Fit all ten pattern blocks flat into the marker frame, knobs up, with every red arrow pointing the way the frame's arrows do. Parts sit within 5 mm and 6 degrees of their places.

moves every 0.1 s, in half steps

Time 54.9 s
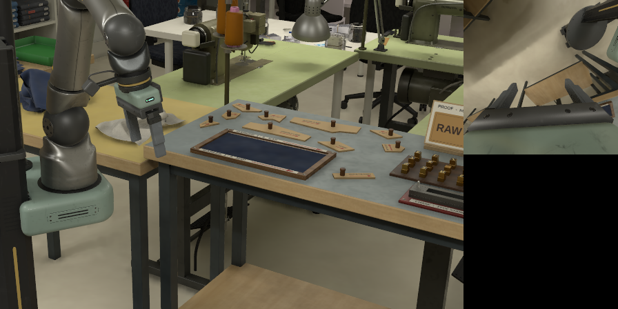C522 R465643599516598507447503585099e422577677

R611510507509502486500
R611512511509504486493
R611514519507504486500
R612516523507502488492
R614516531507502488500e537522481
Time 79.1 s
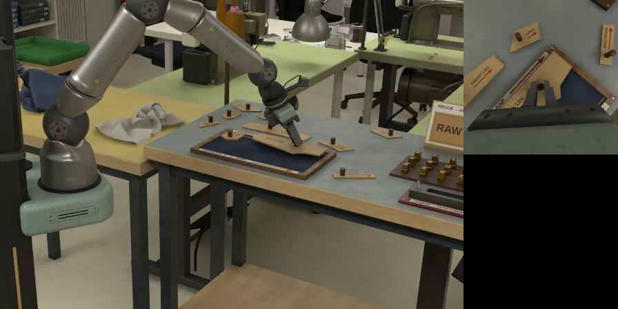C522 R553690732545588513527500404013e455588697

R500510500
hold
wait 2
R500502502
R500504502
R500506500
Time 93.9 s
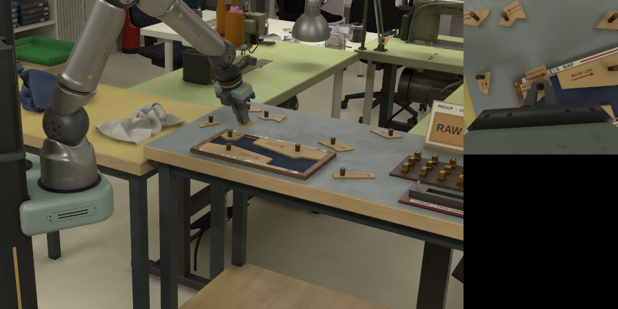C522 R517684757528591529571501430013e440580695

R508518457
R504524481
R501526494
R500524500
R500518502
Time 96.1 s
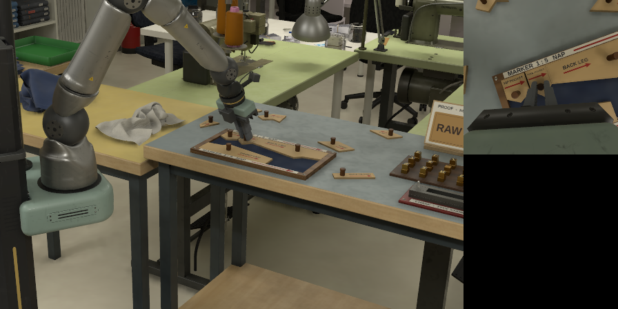C522 R519693751529592528570500428013e445582694

hold
hold
hold
hold
hold
R498484500
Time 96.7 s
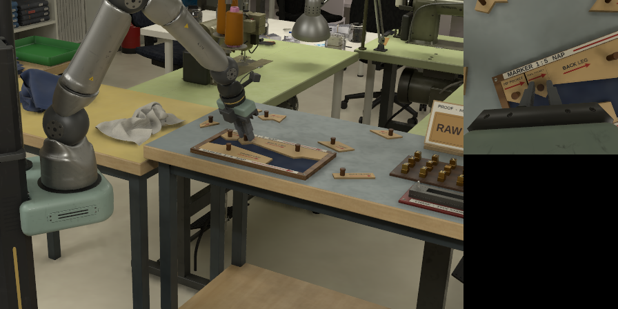C522 R519693751529592528569500428024e445582694

R498470500500498500500
R502462508500494500500
R507464519500486500500
R513476544500468500500
R521488571500448500506
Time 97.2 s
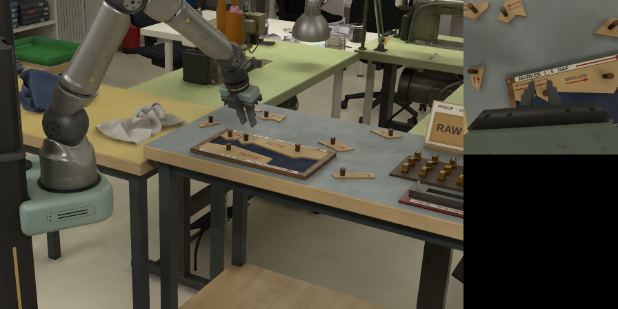C522 R521684759524592533581500442026e444582692

R528496594500432500500
R529500606502424500500e616584493
R530504610502420500500
R532504610500420500500
R531506612500420500500
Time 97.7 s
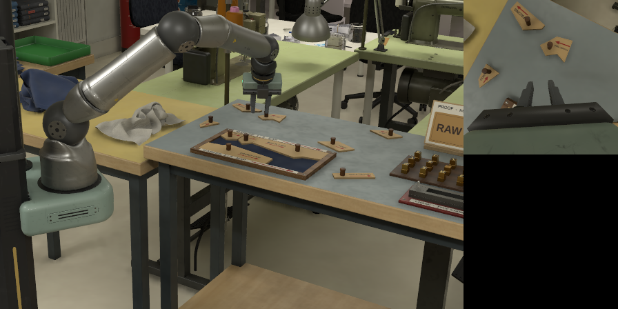C522 R529684788495592540599500512030e474605695

R530510608502422500500
R529512596501430498500
R523510581501442498500
R516508552500462500500
R510506524500480498500
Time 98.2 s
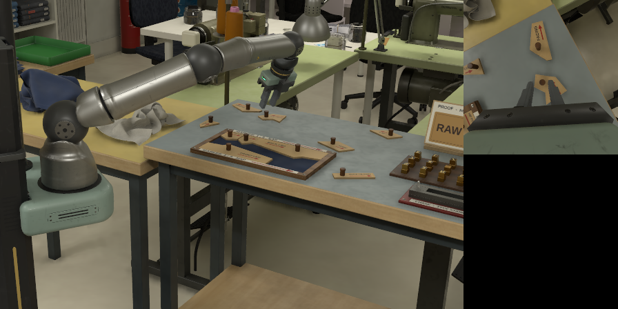C522 R536688809475591532579501561030e488632723

hold
hold
hold
hold
R499512502
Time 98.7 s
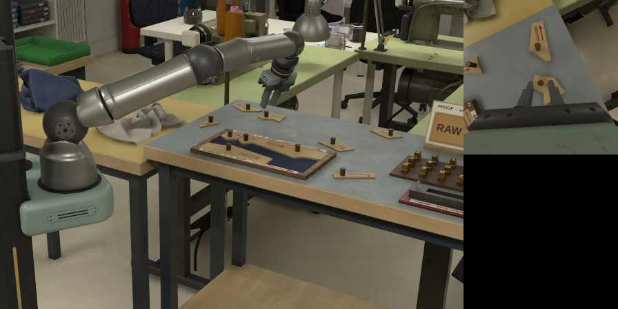C522 R536688809475591532578500562030e488633725

R497526505500500502500
R497532505
R499528504500500500494
R499518502
R498512500
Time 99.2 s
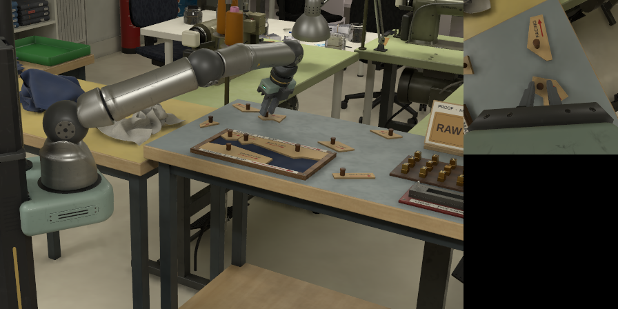C522 R535695810474591532578500562024e489635725

hold
R500502500
hold
hold
R500500500500500500476
hold
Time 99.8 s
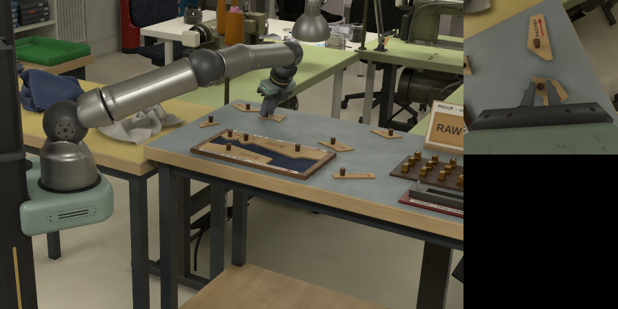C522 R535695810474591532578500562014e489635725

hold
hold
R500496500
R500478500
R500458498500504500500
R495450487500518500500
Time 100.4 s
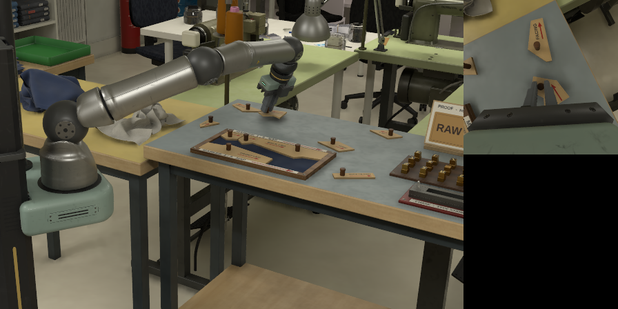C522 R535691810475591532579500561013e488633725

R490452476500536500500e487440437
R485464461502560500500
R480482449500578500500
R476494442500588502500
R476500442500592502500
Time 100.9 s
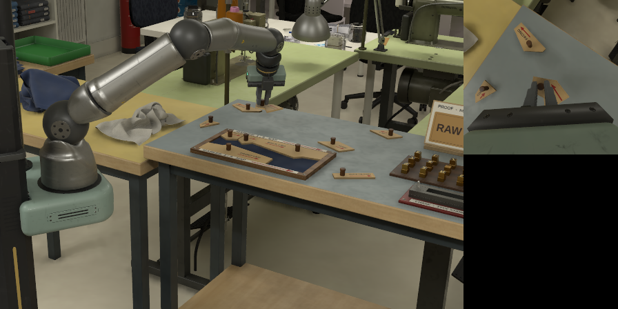C522 R530683799498591541600500506013e478609705

R475502438500592502500
R475500438498592500500
R475500438498592500500
R475500438500592500500
R477500438500592502500
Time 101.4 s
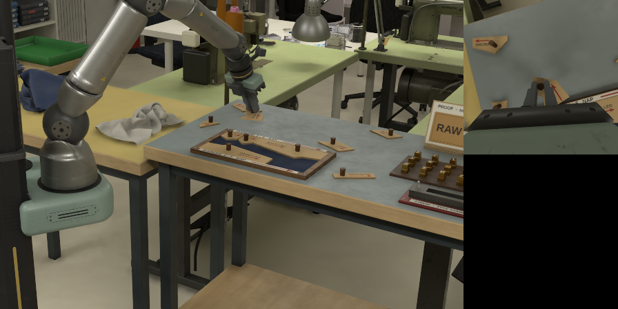C522 R523683782530591528568500427013e450585710

R477500438500594502500e424468545
R475500438498594500500e439478537
R475500438498592500500
R475500438498594500500
R475500436500594500500
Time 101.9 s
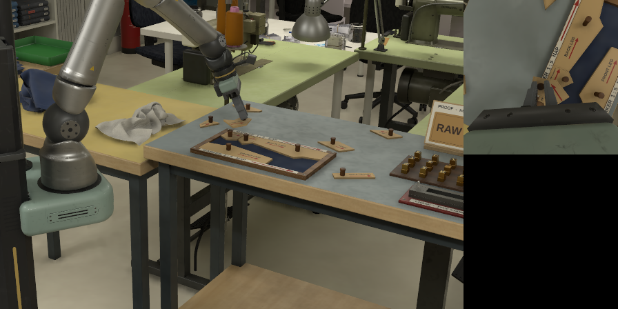C522 R516683764540591495486501401013e434579720

R473500439500594500500
R474502440499592502500
R477504448499580502500
R479508456500568500500
R487516470500544500500
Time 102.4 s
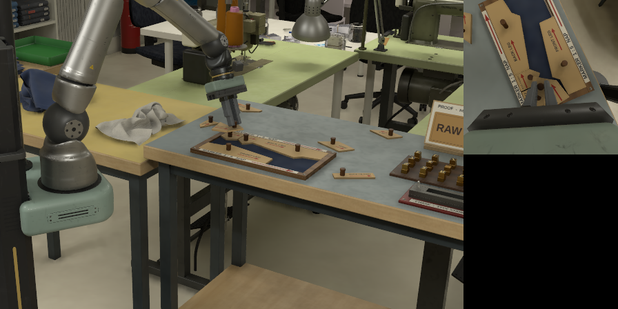C522 R509684749525591468420501441013e434580723

R492522485498522500500
R497526495
R500526500500502500500
R502520500
R500514500
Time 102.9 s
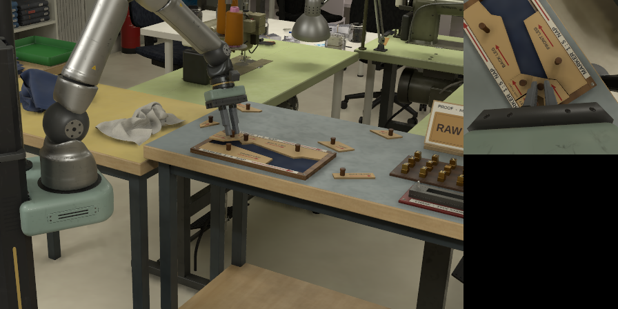C522 R509690747521591465414500449013e437582726

hold
hold
R500500500
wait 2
R500502500
R500504500
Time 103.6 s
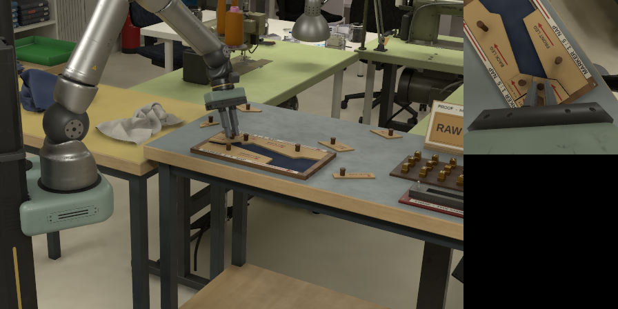C522 R508691747521591465414500449013e438582726

R500504500
R500506500
R500506500
R500506500
R500504500
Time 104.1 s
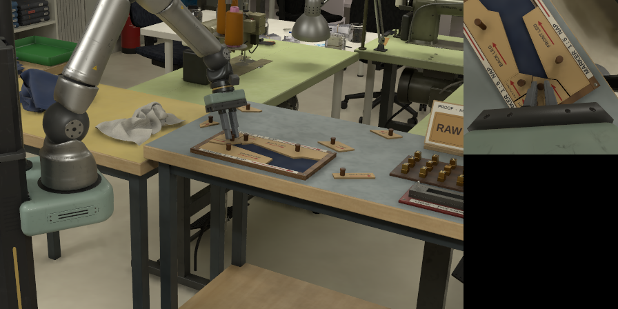C522 R508693747521591465414500449013e438582727

R498504500
hold
hold
hold
R498500500500500502511
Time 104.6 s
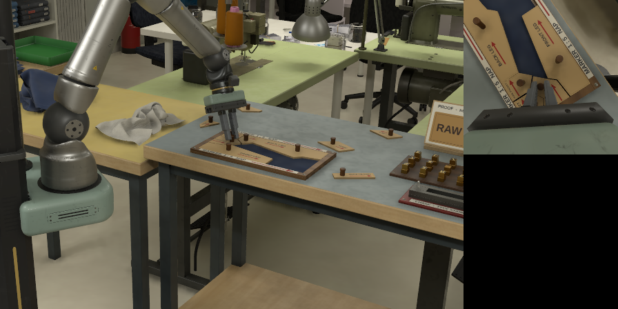C522 R508693747521591465414500449013e439583727

hold
R500500500500500500500
hold
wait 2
R500484502
R499468504500496500500
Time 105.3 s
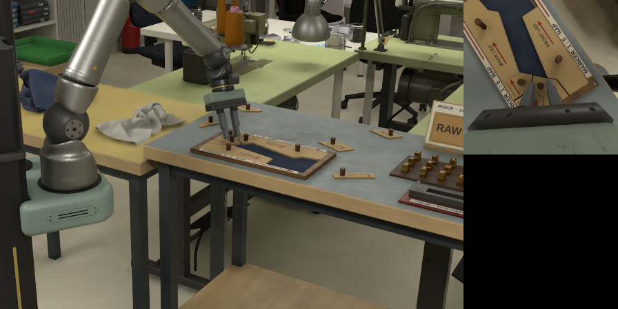C522 R508691748521591465414500449024e438582727

R493462516500482500500
R489466531500466500500
R481476552500446500500
R477488567500430500506
R471496577500420500500
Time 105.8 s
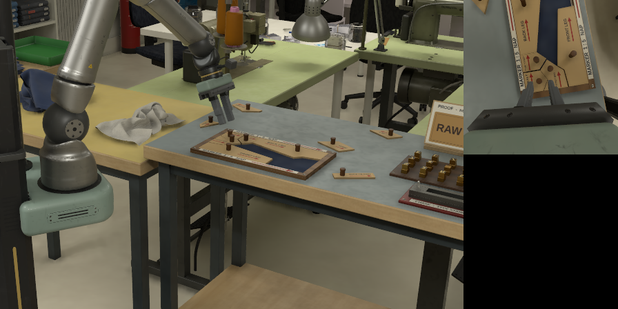C522 R504684761534591478447500415030e430578723

R469498579500416500500
R469500579502414500500
R470504581502416500500
R471508579500416500500e508500490
R471512579500418500500
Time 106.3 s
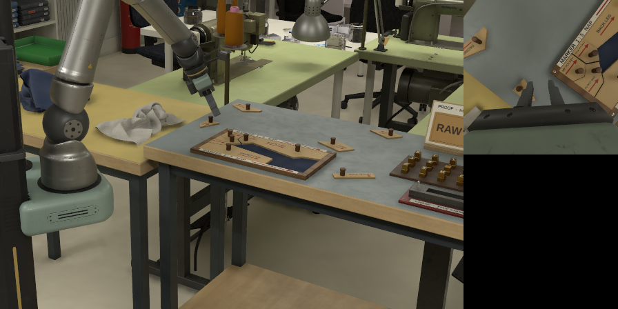C522 R496685783539591510525500403030e427577721

R473512570500426500500
R477510559500438500500
R486506536502460500500
R492506518502478500500
hold
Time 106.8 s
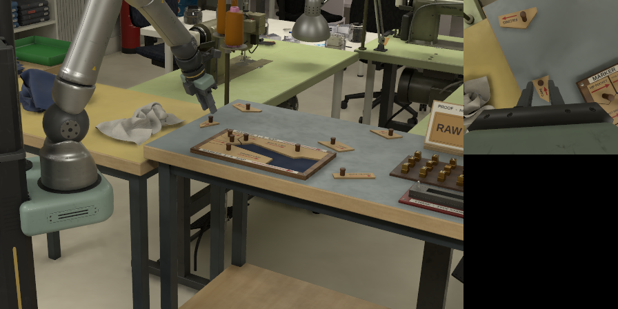C522 R491688794532591526562500422030e432578720

hold
hold
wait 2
R502512501499500502500
R505526503
R505532505
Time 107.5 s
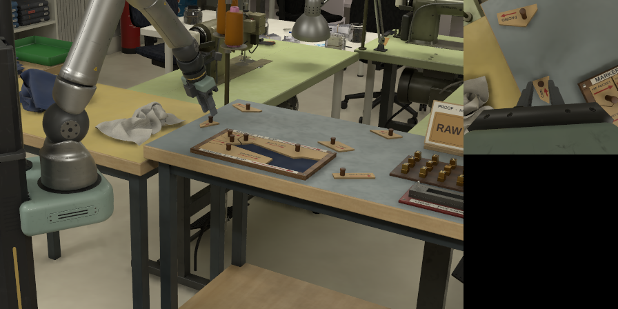C522 R492690794531592525562500422030e435579721

R503528503500500500494
R502520501
R502512501
hold
hold
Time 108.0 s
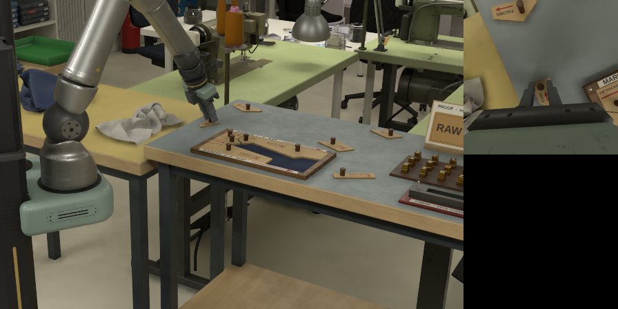C522 R493695795531592525562500422024e437581724

hold
R500500500500500500476
hold
hold
hold
R500496500
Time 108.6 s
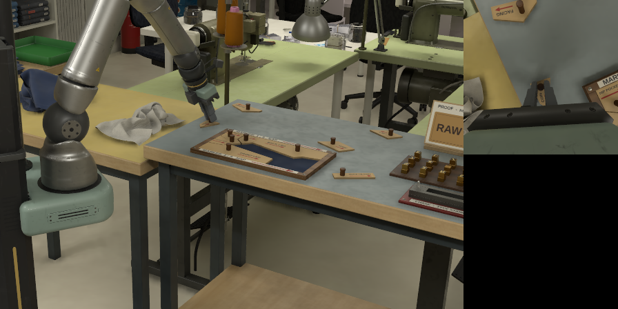C522 R493695795531592525562500422013e437581724

R500480500
R505460495500502500500
R518450479500510500500
R535452459500520500500
R557468435500534500500
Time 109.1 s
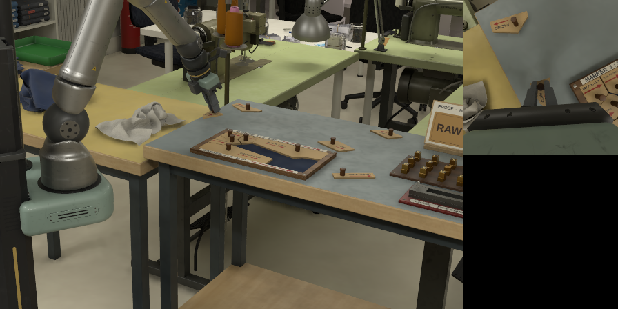C522 R497685790533592523556500417013e433578719

R574484415500544500500
R586494404500550500500
R587500399500552500500
R589502399498552500500
R589500399498552500500e535512494
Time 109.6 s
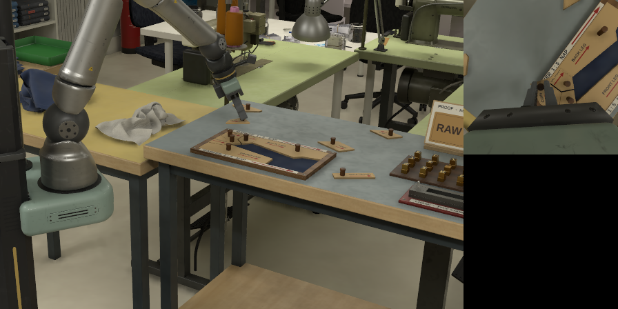C522 R519683764539592506513500401013e435579716

R589500399500552498500e539514493
R587500399500552498500
R585500400500552500500
R587500399500552500500
R587500399498552500500
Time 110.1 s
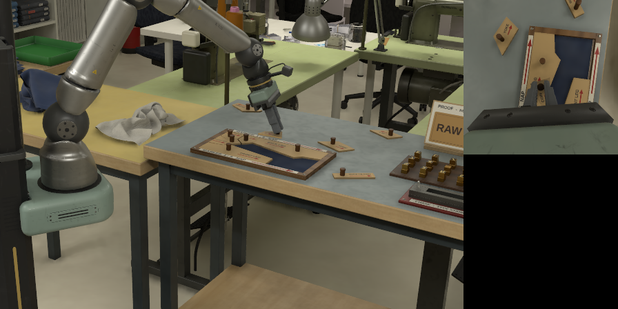C522 R543683735537592486463501407013e448584715

R586500402498550500500
R576504412500544498500
R563508428500538498500
R540514453500524498500
R521520477500512500500
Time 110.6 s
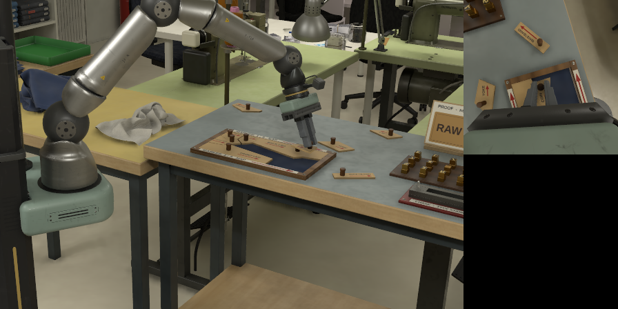C522 R561685714529592473431500427013e462594714

R506522492e516512496
R502526500e509508496
R500520500500500498500
R500514502
R500508502
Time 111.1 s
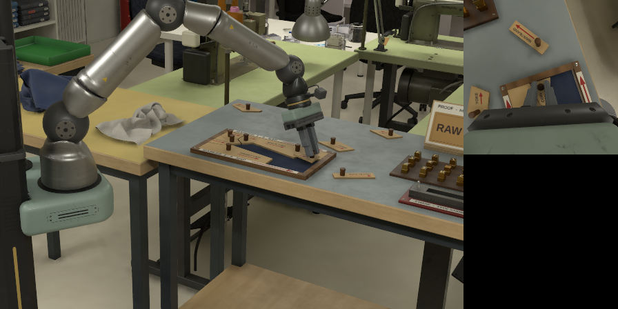C522 R562691713529592472430500429013e465597714

hold
R498500500
hold
hold
R500502498
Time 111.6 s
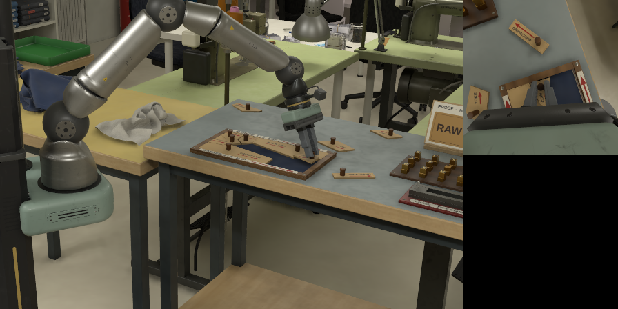C522 R562691713529592472430500429013e465597714

hold
R500504498
R500506500
R500508500
R500506502
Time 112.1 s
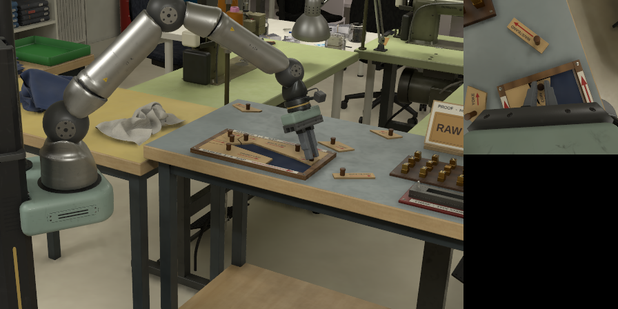C522 R562693713529592472430500429013e466597714

R502504501
R505502503
R505502503
R504500501
hold
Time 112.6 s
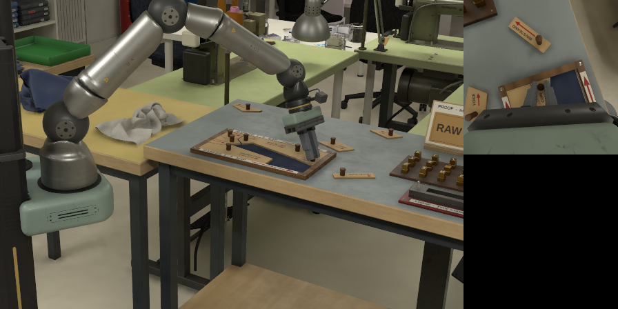C522 R562693713529592472430500429013e466598715

hold
R502500500500500500511
hold
hold
hold
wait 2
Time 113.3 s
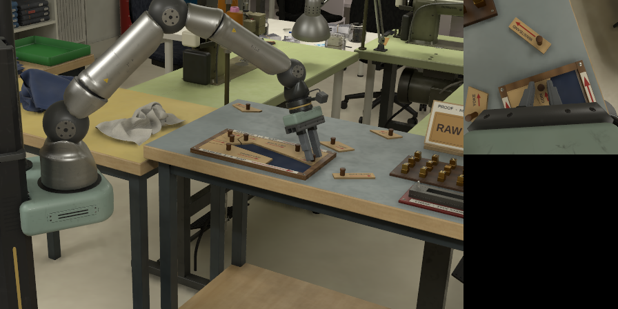C522 R563693713529592472430500429024e467598714

R500486500
R501470498500496500500
R511462485500484500500
R527468473500470498500
R545484454497452497500
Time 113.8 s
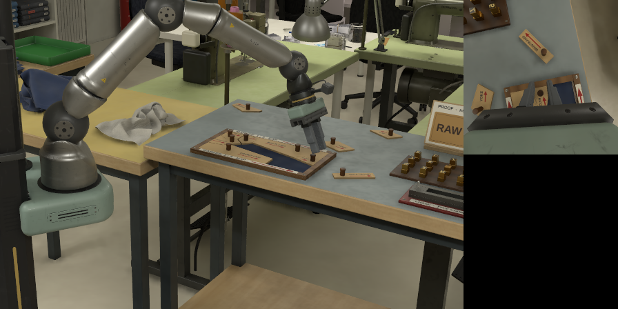C522 R567686709534591477443500418024e465596710

R555498444497438497506
R554506442499436496500
R548508450499444496500
R531508466500462498500
R517506484500480498500
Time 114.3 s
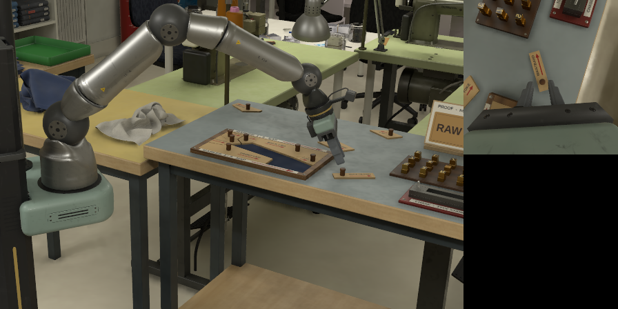C522 R578687696543590494487500401030e469600692

R505502495
hold
hold
R500500500
R500502500
R502514500
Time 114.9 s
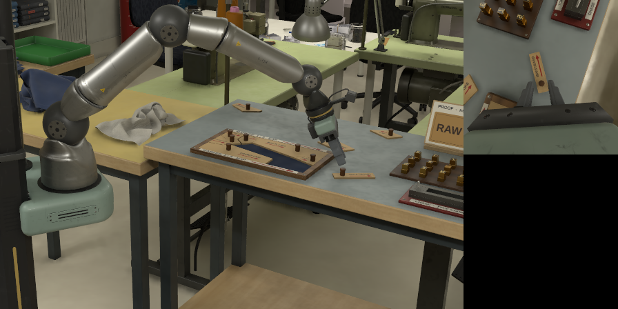C522 R579688696543590495489500401030e470601691

R506526499
R508530500
R506528501502498500494
R504522501
R502512500500500500500
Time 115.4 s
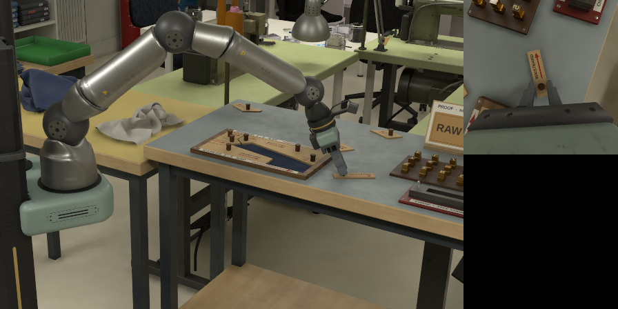C522 R580695696543590496489500401024e473604690

hold
hold
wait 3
R500500500500500500476
hold
hold
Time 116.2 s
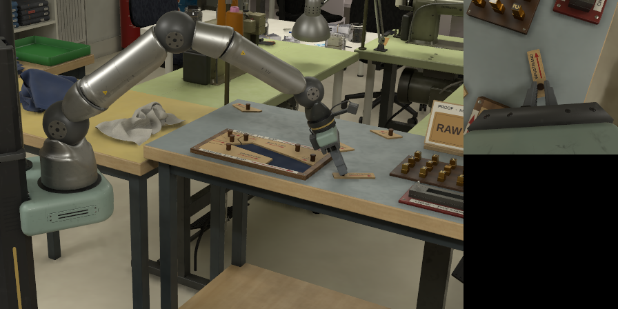C522 R580695696543590495489500401013e473604690

hold
R500490500
R498470500
R486452503500506500500
R467448508500514500500e464462513
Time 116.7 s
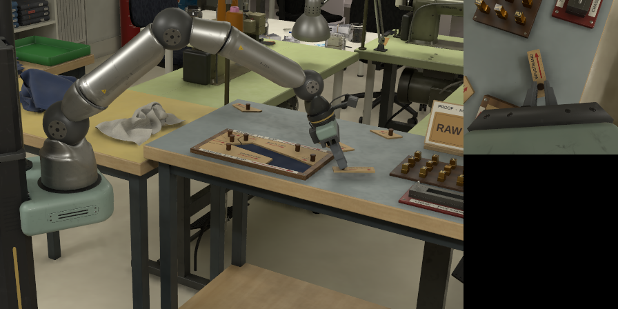C522 R579689696543590495487500401013e470602691

R440458516500524500500
R411476525500536502500
R392490530500544502500
R384498531498546500500
R390502528499544502500
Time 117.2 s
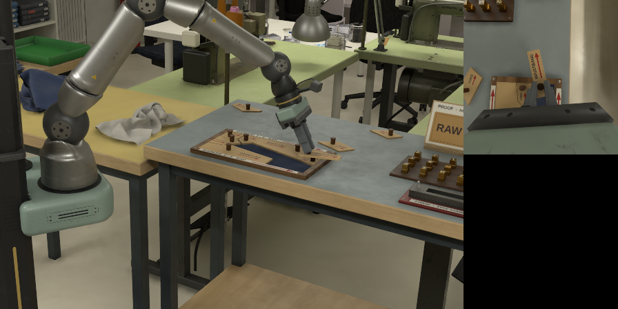C522 R555683703540590481455500411013e453587704

R401506525500540502500
R426512517500530502500
R458518512500518500500
R482526504
R494528501500502502500
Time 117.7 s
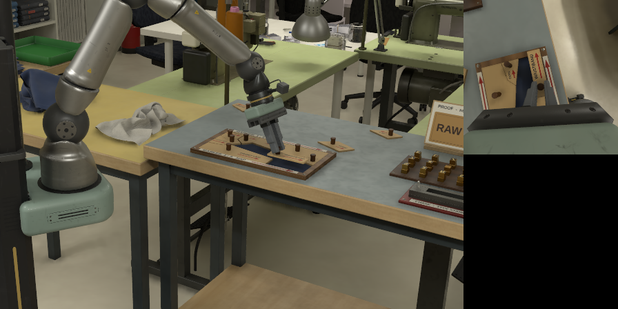C522 R538687708534590472436500423013e445583711

R498524500
R500518500
R500510500
hold
hold
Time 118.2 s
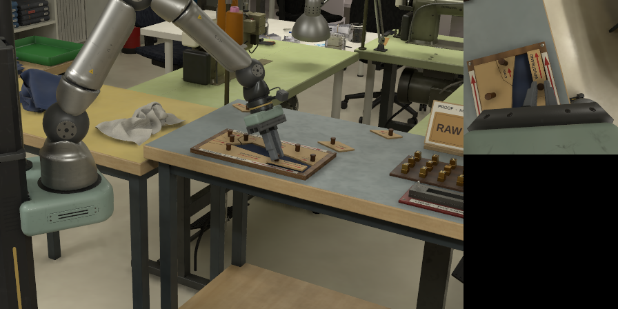C522 R538691708533590472436500423013e447584712

hold
R500502500500498498500
R500504500498496499500
R500504498
R500506498
R500506498
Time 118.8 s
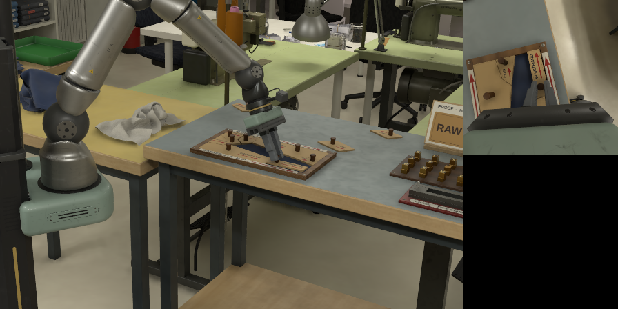C522 R538692707534590472437500422013e447584712

R500506500
R500504500
R500504498
R501502496
R501502496
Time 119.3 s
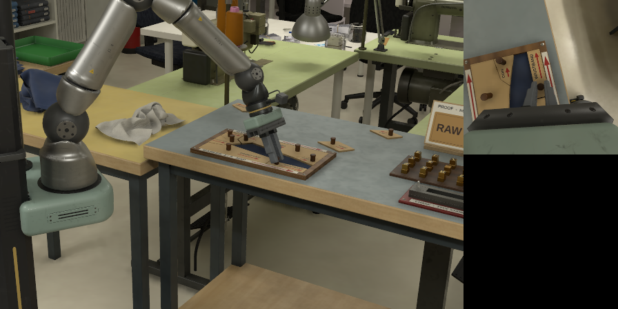C522 R538693707534590472437500422013e448584712

hold
hold
R502500500500500500511
hold
hold
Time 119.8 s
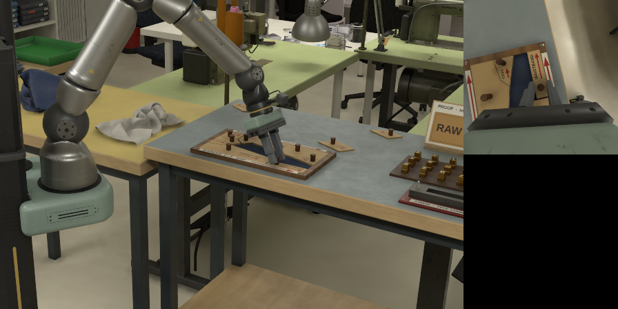C522 R538693707534590472437500422024e448584712

hold
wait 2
R500484500
R503468505500498500500
R517462519500486500500
R536464539500474500500e503500485
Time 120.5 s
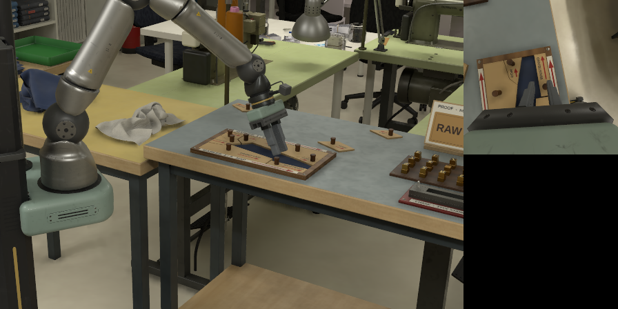C522 R541687710536590475443500418024e446583711

R556476563500458500500
R575488581500444500506
R584498593500436500500
R587504597500434500500
R587508599500432498500
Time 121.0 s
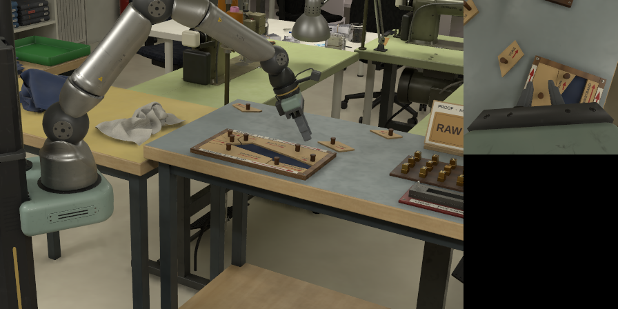C522 R560684730543590494488499401030e458590708

R586510595501434498500
R577510584502440500500
R564512571502450500500
R540510548502468500500
R520506524500484498500
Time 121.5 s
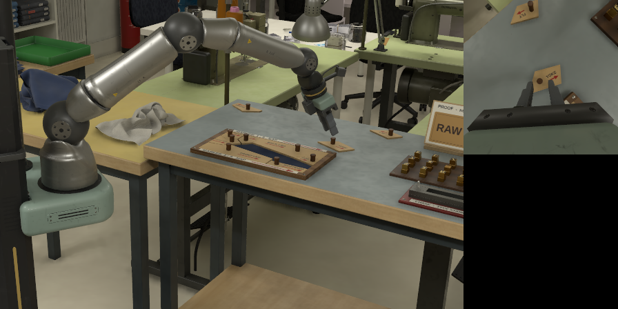C522 R579687751540590517538500408030e476608705

R508502508500492498500
hold
hold
hold
R502514501e507510494
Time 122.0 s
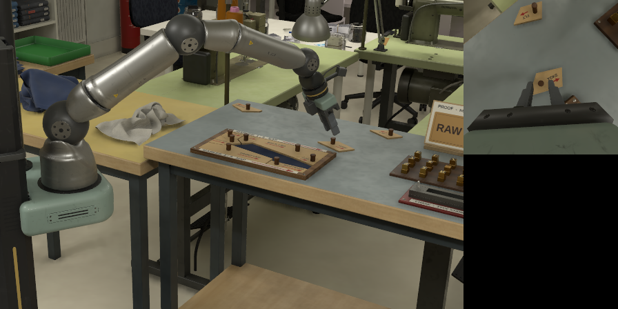C522 R580688752540590517540500408030e477609705

R507526503e514516497
R507532503
R505528503500502500494
R502522501
R502512501
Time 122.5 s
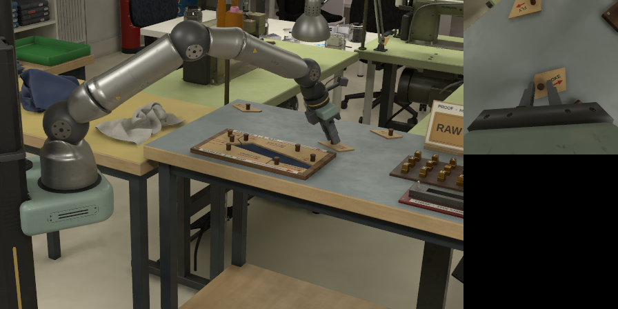C522 R581695752540590517539500408024e480613705

hold
hold
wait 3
R500500500500500500476
hold
hold
